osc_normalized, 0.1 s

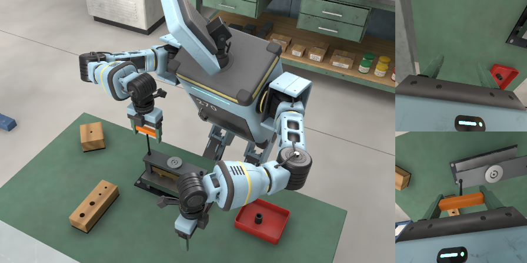R 420 -86 242, 0 -1 -100, -16 99 -1, 83. L 615 256 185, 0 0 -100, -99 -17 0, 78. Base. Camera 1128 655 1212, -58 -43 -69, -60 80 0

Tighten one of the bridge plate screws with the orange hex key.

[0.000, 0.000, 0.000, 0.000, 0.001, 0.329, -0.33, 0.000, 0.000, 0.000, 0.000, 0.000, 0.000, -0.42, 0.000, 0.000, 0.000]
